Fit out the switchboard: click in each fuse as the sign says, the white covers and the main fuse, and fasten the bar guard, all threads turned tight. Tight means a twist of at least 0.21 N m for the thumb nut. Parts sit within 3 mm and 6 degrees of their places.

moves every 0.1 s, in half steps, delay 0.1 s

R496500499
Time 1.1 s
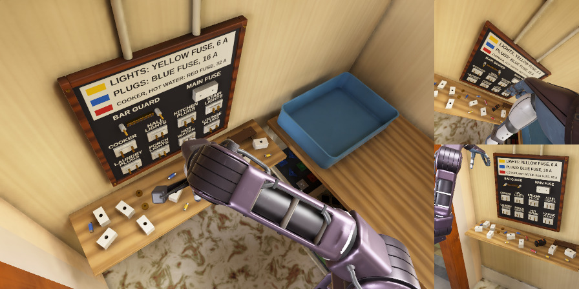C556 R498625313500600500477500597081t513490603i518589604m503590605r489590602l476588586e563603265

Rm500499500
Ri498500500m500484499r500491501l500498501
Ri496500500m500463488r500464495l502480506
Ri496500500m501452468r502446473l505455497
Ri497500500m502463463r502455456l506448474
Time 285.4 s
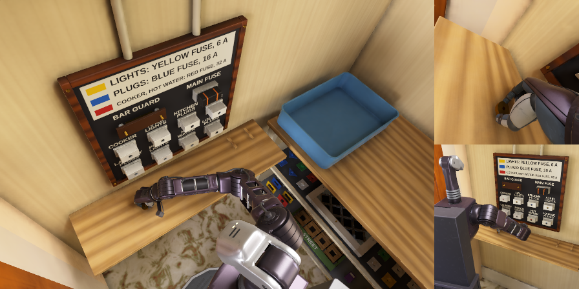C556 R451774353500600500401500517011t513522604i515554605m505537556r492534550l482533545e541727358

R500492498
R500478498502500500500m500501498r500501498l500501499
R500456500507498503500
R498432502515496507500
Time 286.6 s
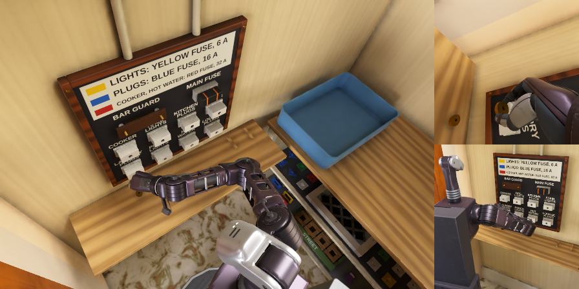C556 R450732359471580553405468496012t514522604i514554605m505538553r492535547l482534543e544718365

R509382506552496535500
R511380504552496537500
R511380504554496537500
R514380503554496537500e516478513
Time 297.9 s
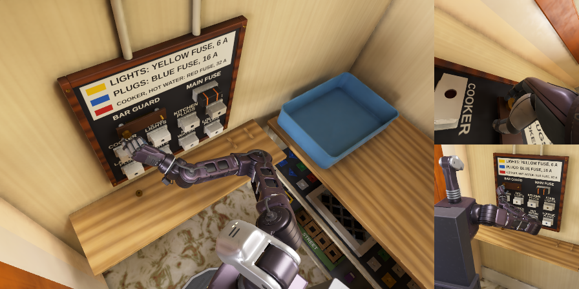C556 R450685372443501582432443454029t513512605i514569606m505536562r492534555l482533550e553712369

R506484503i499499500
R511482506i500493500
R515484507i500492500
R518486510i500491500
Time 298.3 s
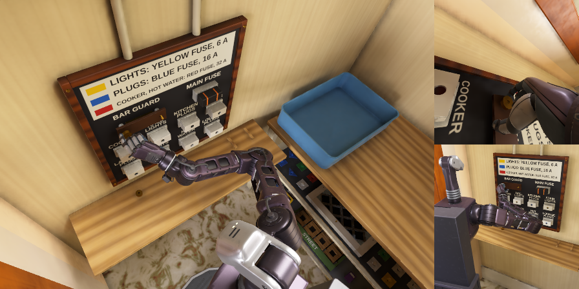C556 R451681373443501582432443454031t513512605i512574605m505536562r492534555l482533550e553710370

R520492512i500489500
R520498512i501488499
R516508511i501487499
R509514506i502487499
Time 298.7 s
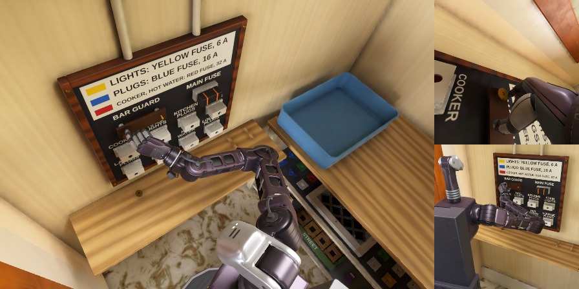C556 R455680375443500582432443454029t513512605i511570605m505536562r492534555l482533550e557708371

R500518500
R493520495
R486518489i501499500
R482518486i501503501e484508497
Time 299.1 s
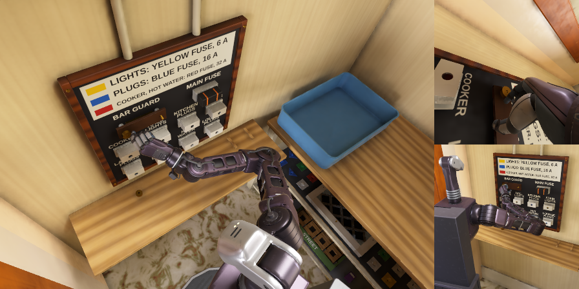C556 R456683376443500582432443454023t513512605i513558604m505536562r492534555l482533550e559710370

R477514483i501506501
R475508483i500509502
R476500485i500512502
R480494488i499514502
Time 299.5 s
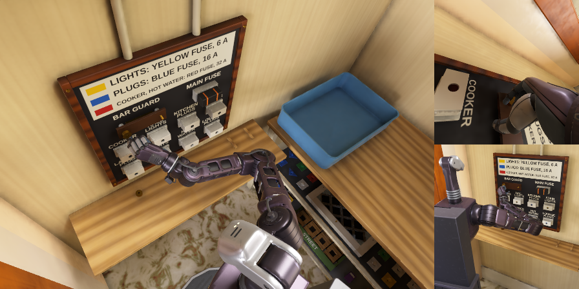C556 R452686373443501582432443454022t513512605i514556604m505536562r492534555l482533550e555712370

R487486491i499515501
R497482495i498513500
R506482501i498508499
R511482506i499500500
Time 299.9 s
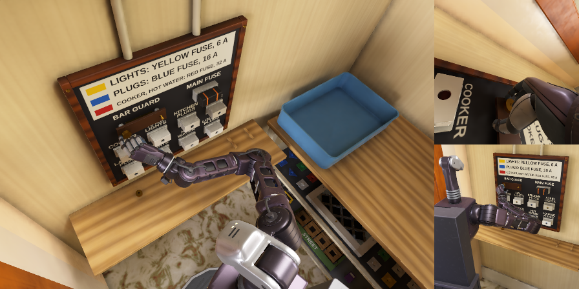C556 R450683372443501582432443454030t513512605i513572606m505536562r492534555l482533550e552711370

R515484509i500495500
R518488510i500492500
R520494512i500490500
R520500512i500488500
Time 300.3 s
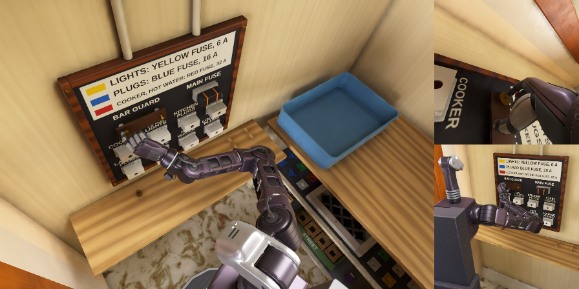C556 R453680374443500582432443454032t513512605i513575605m505536562r492534555l482533550e555709371

R517506509i500486500
R509514506i501486500
R500518500i502489499
R493520495i502493499
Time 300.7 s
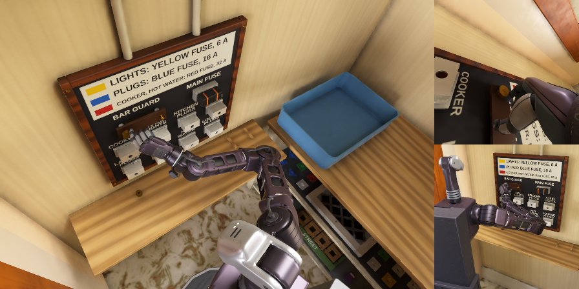C556 R456681376443500582432442454026t513512605i511564605m505536562r492534555l482533550e559708371

R486520489
R480518486i501502501
R477514483i501505501
R475510483i500509502
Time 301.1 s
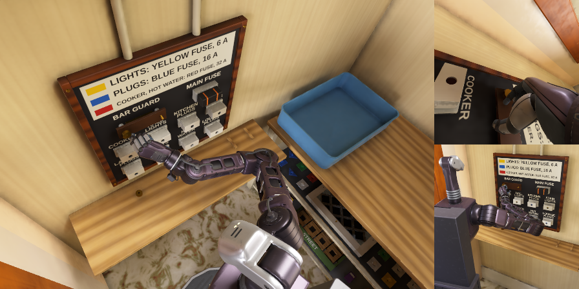C556 R454685375443500582432443454021t513512605i513555604m505536562r492534555l482533550e557711370

R474502485i500512502
R480494488i499514502
Ri499515501
R497496495i499512500
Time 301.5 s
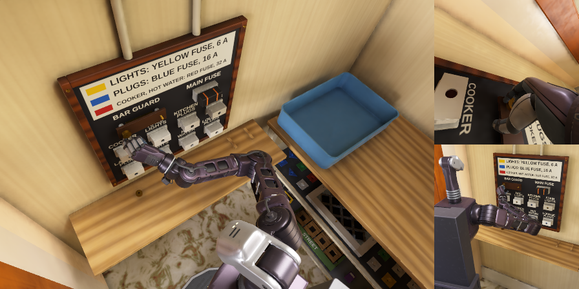C556 R450685372443501582432443454026t513512605i514564606m505536562r492534555l482533550e553713369

Ri499508499
Ri499501500
Ri499496500
R498496498i500494500
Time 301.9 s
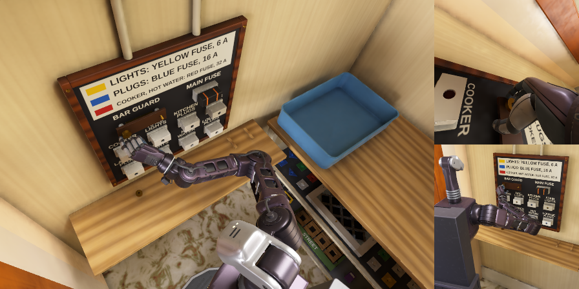C556 R450685372443501582432443454030t513512605i513572605m505536562r492534555l482533550e552713369

R500490498
R504484501502502500500i500496500
R509482504e508482510
R515480507i499496500
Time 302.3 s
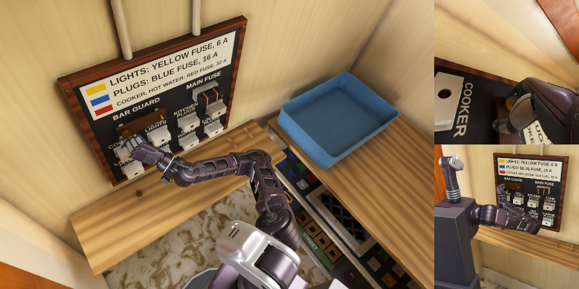C556 R450683372444500583432443454028t513512605i514569606m505536562r492534555l482533550e552712369

R520480512500500502500
R524486515i498492499
R525494517i499489499
R520504514i500487499
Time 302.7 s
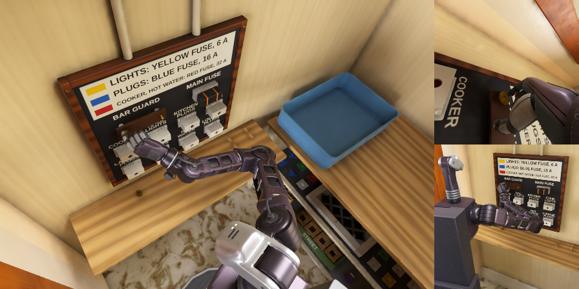C556 R453680374443500582432443453031t513512605i511574605m505536562r492534555l482533550e555708371

R513510509i501487500
R504516501i502490500
R497518495
R491518492i501500500
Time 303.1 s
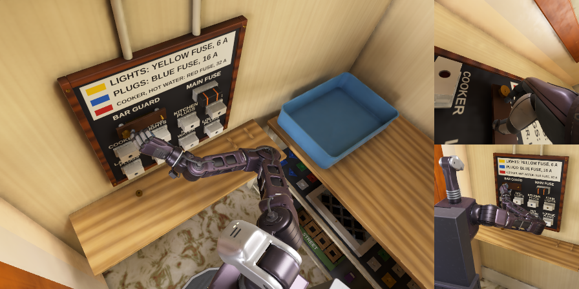C556 R456682376444500583432443454024t513512605i512560605m505536562r492534555l482533550e559709371

R484518489i501503500
R478516486i501506501
R475512483i501509501
R473504482i500512501
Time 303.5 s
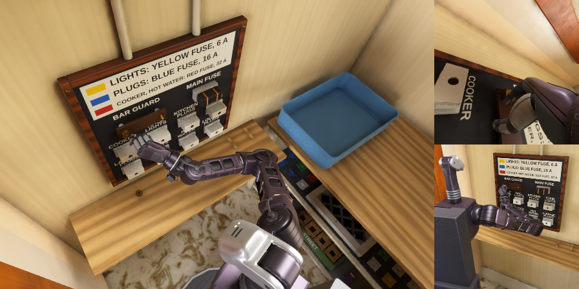C556 R454685375444500583432443454022t513512605i513556604m505536562r492534555l482533550e557712370

R476496485i499514501
R483488491i499515501
R493484495i498513501
R502482498
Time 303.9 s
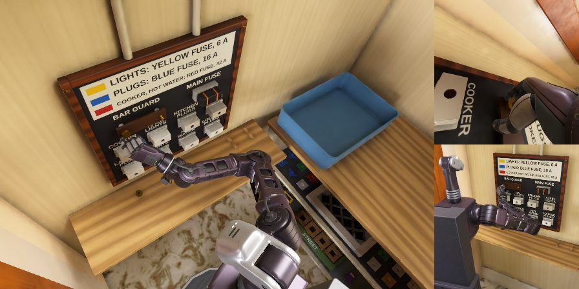C556 R449685372444500583432443454028t513512605i514569605m505536562r492534555l482533550e552713369

R510482502i499500500
R513484507i500495500
R516484511i500492500
R520490512i500490500
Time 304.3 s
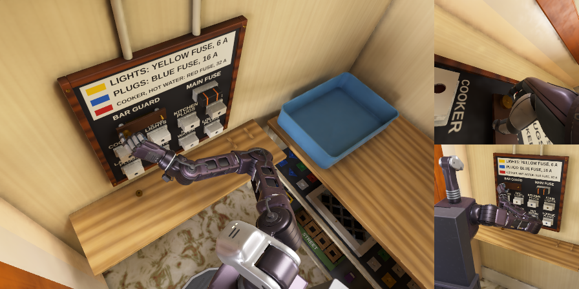C556 R451681373443500582432443454031t513512605i513575605m505536562r492534555l482533550e553711370

R522494512i500488499
R520504512i500487499
R515510509i501486499
R506516503i502488499
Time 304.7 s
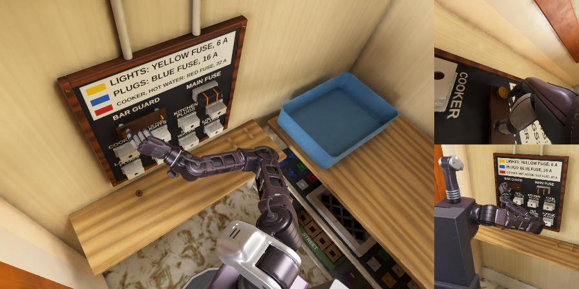C556 R455680376444500583432443454028t513512605i511569605m505536562r492534555l482533550e557709371

R494518497
R489518492i501501501e494506497
R484518487i501504501
R479516484i501507502
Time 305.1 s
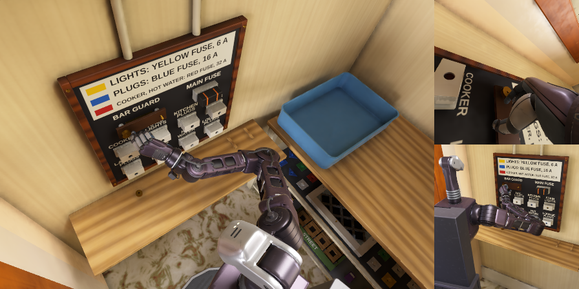C556 R455684376444500583432443454023t513512605i513558604m505536562r492534555l482533550e559710370

R473512482i500509502
R473504482i500512502
R476496485i500515501
R483488491i499516501
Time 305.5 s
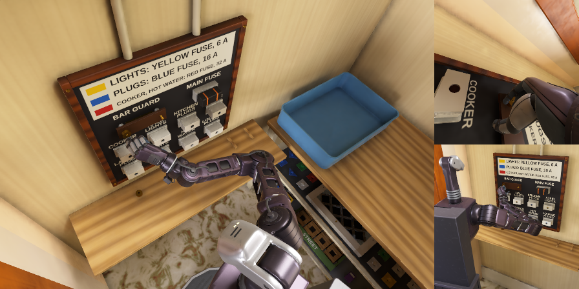C556 R451686373444500583432443454023t513512605i514558605m505536562r492534555l482533550e554713369

R493484495i498514500
R502484498i498508499
R510484502i499497500
R504482501i500493500
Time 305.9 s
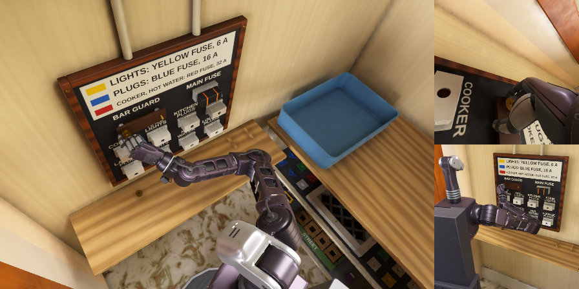C556 R450683373444500583432443454031t513512605i512574605m505536562r492534555l482533550e552712370

R491480492i500491500
R484484489i500491500
R485488491
R491494494i500499500
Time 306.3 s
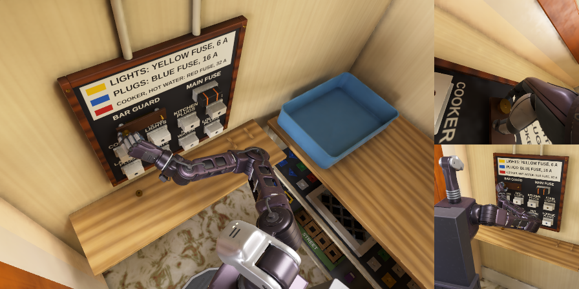C556 R448680372444500583432443454027t513512605i512566606m505536562r492534555l482533550e550710370

Ri500501500
Ri500502500
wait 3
R501498496t500505500i500495500
R503496494
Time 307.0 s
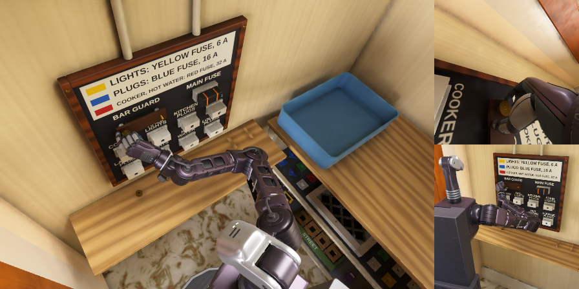C556 R448679372444500583432443454027t513512605i512566606m505536562r492534555l482533550e548710370

Rt500505500i500494500
Rt500505500i500494500
Rt500505500i500494500
Ri500494500
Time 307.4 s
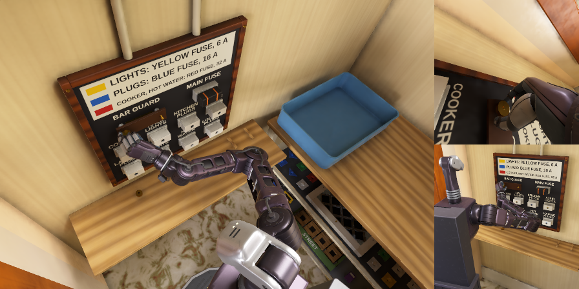C556 R448679371444500583432443454017t513518605i513559606m505536562r492534555l482533550e549710371

Rt500505500
Rt500505500i500499500
Rt500503500
Rt501513496i502484495m500500499r500500499l500500499
Rt502525490i505470488m500500497r500500498l500500498
Rt504534483i508462480r500500497l501500498
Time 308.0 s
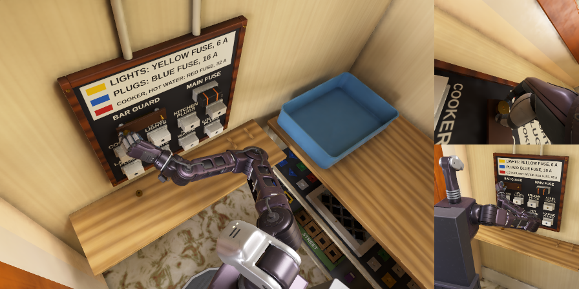C556 R448679371444500583432443454011t513523605i512557606m505536562r492534555l482533550e549710371

Rm500500497l501500498
R500500498t504534483m500500497r500500498l501501498
Rr500500498
Rm500500497r500500498l500500498
hold
Rm500500497r500500498l500500498
R500500498500500502500
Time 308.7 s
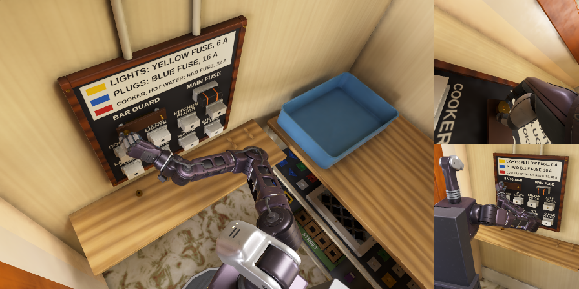C556 R448679371444500583432443454010t512524604i512556606m505537556r492533551l482533546e549710371

R500500498492500509500
R498500500486500520500t505533484m500501498r500501498l500501498
R498500500483500525500
R500500500483500525500e488534477
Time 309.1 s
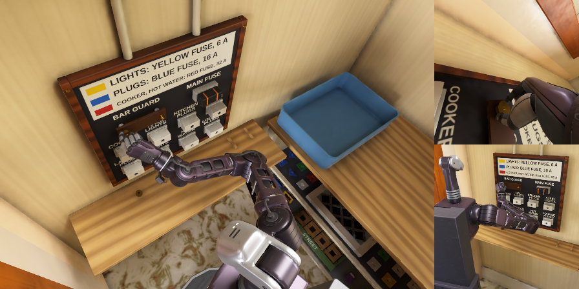C556 R448679372443500582438434457010t512524604i512555605m505537553r492534549l482534544e548713369

hold
R498500500497502506500r499501499
hold
hold
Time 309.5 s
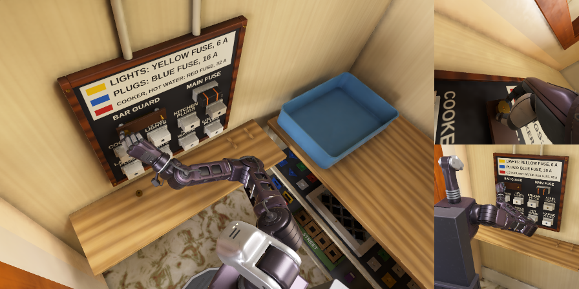C556 R448679372444500583444426462010t513524604i512555605m505538553r492535547l482535543e546717366

R498500500491500513500
R498500498481500527500
R498500498477500534500
R498500500477500532500
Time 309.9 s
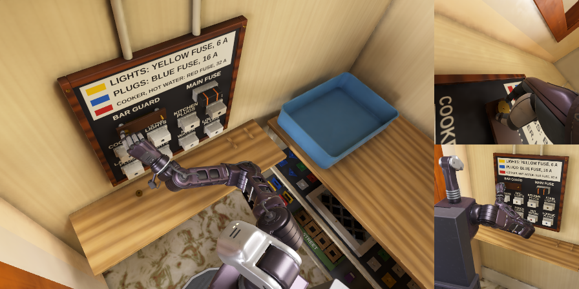C556 R448679372444500583454417469010t513524604i512555605m505538553r491535547l482535543e544722363

R498500498486500520500
hold
hold
R498500500500500500500
hold
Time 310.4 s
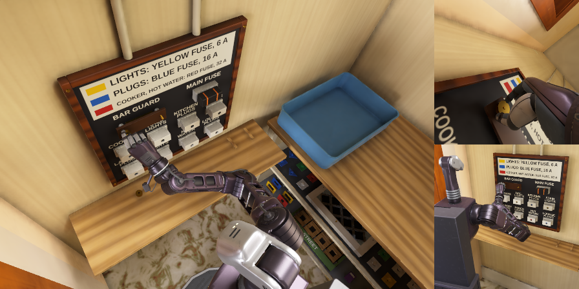C556 R448679372443500583464410476010t513524604i512555605m505538553r491535547l482535543e541728357

R498500500495500507500
R498498500486500520500e484518479
R498498500480500531500
R498500498477502534500
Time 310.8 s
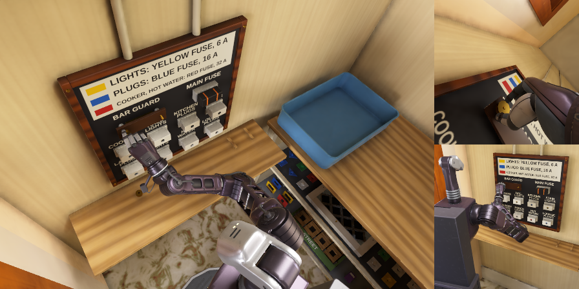C556 R448679372443500582473406482010t513523604i512555605m505538553r491535547l482535543e540729355

R498500498482502527500
R498498500491500515500
R500498500
hold
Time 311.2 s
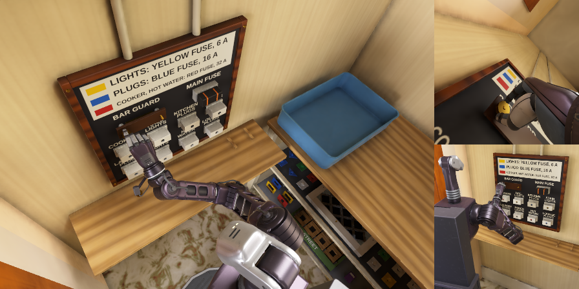C556 R448679372443500582488401491010t513523604i512555605m505538553r491535547l482535543e535734349

hold
R498498500491500513500e487504491
R498498500481500527500
R498498498477500534500
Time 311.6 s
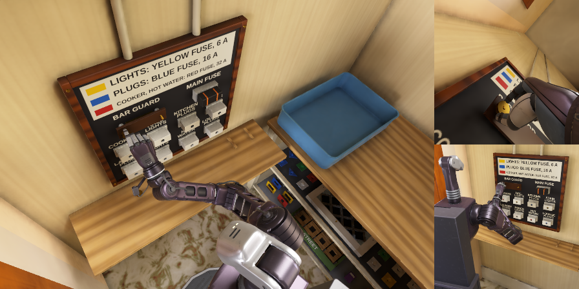C556 R448679372443500582494400496010t513523604i512555605m505538553r491535547l482535543e534734348

R498498498477500532500
R498500498486500520500
hold
hold
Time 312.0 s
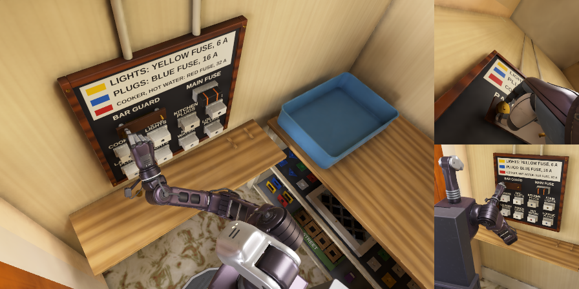C556 R448679372443500582511401508011t513523604i512555605m505538553r491535547l482535543e529737341

hold
hold
R498498500
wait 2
R498500500491500515500
R498500500480500529500e476496489
R498498500477500534500e470488496
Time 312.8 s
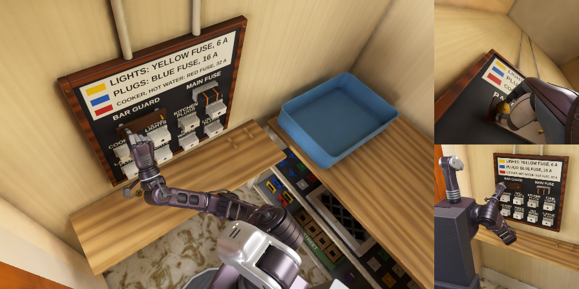C556 R448679372443500582518402512011t513523604i512555605m505538553r491535547l482535543e527737340

R498498500478500530500
R498498500486500520500
hold
hold
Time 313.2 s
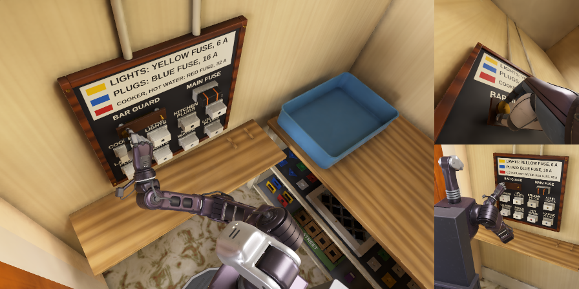C556 R448679372443500582535409524011t512523604i513555605m505538553r491535547l482535543e522736338

R500500500491500515500
R500500500481500527500
R500500500477502534500
R500500500477502532500
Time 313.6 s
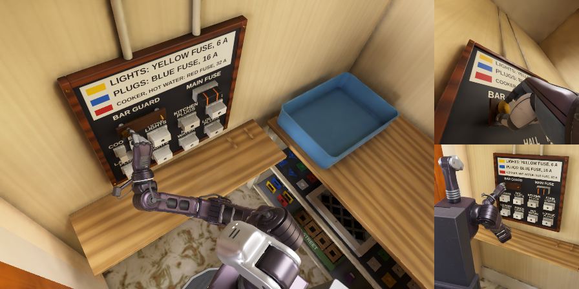C556 R448679372443500582545417531011t512523604i513555605m505538553r491535547l482535543e520737335

R500500500486500520500
hold
R500500502
hold
hold
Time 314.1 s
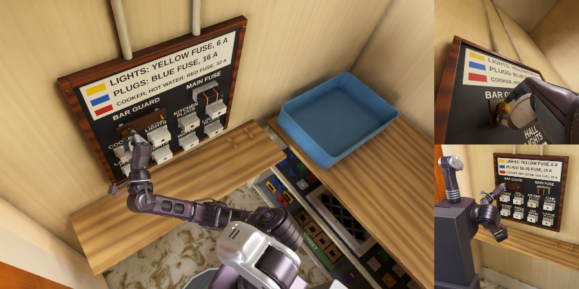C556 R448679372444500583555425538011t511523604i513555605m505538553r491535547l482535543e515736331

R500500502494500509500
R500500502488500518500t507535483i507465481r500501500l500501500
R500500500483500523500e480492486
R500500500484500521500e482488499
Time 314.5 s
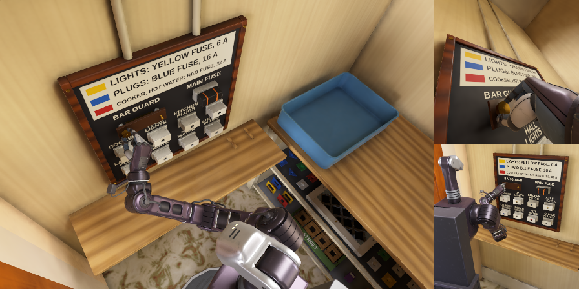C556 R448679372444500583561432541010t510523604i513555605m505538553r491535547l482535543e514736330

R500500502491500513500
R500500502497500506500t510535483i506465481
hold
hold
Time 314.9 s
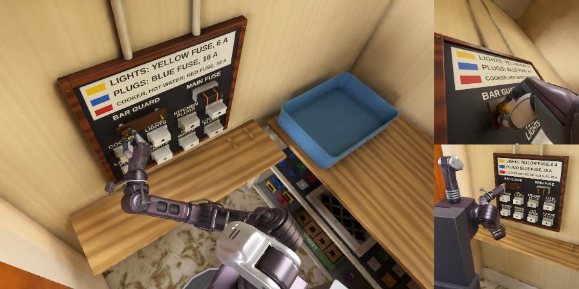C556 R448679372444500583566440545010t509523604i514555606m505538553r491536547l482536543e511734329

Rt506519494i502481493
Rt499500500i501500500
Rt499498500i500502500
Rt500496500i501504500
Rt502491500i500510500m500499502r500500501l500500501
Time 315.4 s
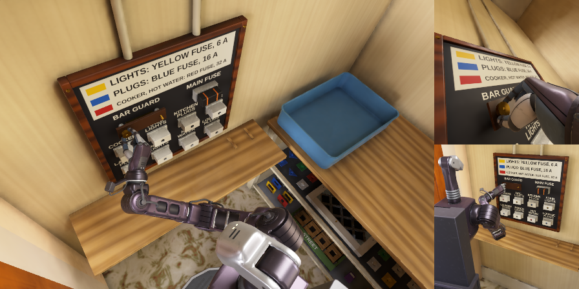C556 R448679372444500583566440545013t508521604i514556606m505538553r491536547l482536543e511734329

Rt503488500i499513500m500499506r500499504l500498504
R500500498t503492500i498514499m500499507r500499503l500499503
Rt502497500i498510499m500499506r500499505l501498505
Rt502501500i499502499m500500504r500500503
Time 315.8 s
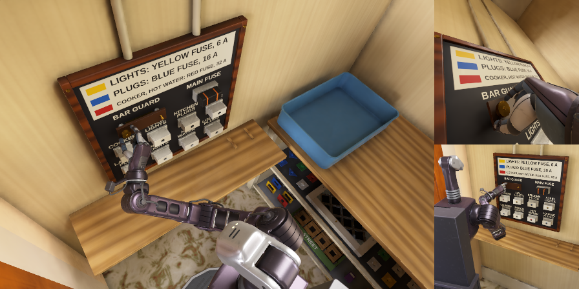C556 R448679372444500583566440545029t511511604i513568606m505536557r492535550l481534546e511734329

Ri500496500m500500503
R500498498503500496500r500500502
R500498498506500489500l500500501
R500500498512500482500i500498500e511510494
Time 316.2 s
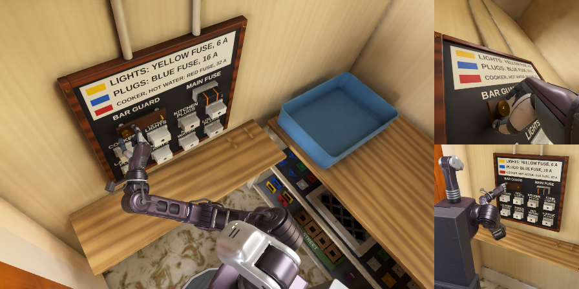C556 R448679372444500583566439545028t512512604i513569605m505536562r492535553l482533549e512735330

R499500496517500475500r500500501
R499498496522500470500r500499501
R498498498523500468500
R500500498523500468500
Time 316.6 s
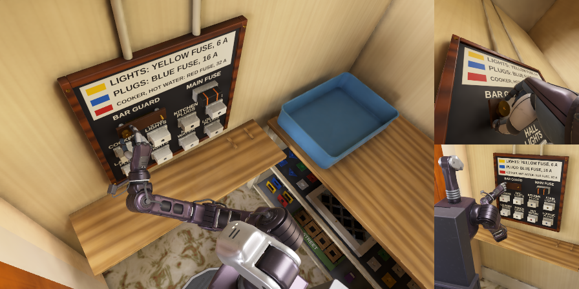C556 R448679372444500583554424537027t513512604i513567605m505536562r492534555l482533550e515736331

R500500498523500468500e535498539
R500498498523500468500
R500498498523500468500
R499500496523498468500
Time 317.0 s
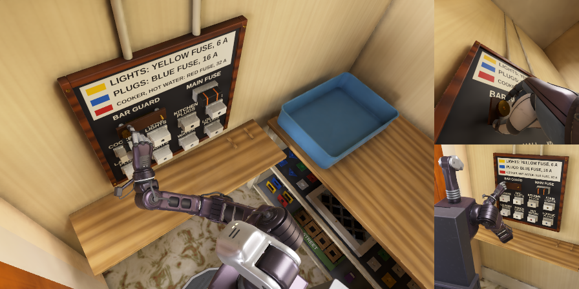C556 R448679372444500583534409523027t513512604i513567605m505536562r492534555l482533550e522736338

R499500496523498468500e532500523
R500498498523500468500
R500498498523500468500
R500498498523500468500
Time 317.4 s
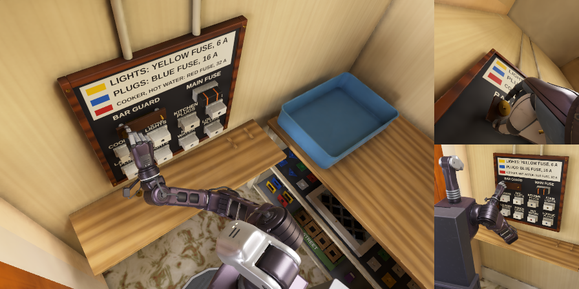C556 R448679372444500583512401508027t513512604i513567605m505536562r492534555l482533550e529736343

R498500498523500468500
R499500496523500468500
R499500496523500468500
R501498496523500468500e531472541
